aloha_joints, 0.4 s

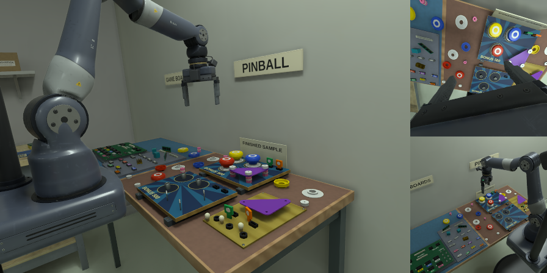R joints -9 30 76 0 74 -21, 526 73 252, 0 0 -100, 50 -87 0, 110. Torso joints 495. Base. Camera 8 -665 312, 56 80 -21, 80 -59 -9
[-0.155, 0.521, 1.325, -0.003, 1.295, -0.362, 1.00, 0.495, 0.000, 0.000, 0.000]

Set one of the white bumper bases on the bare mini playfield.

[-0.134, 0.527, 1.323, -0.004, 1.291, -0.395, 1.00, 0.495, 0.000, 0.000, 0.000]
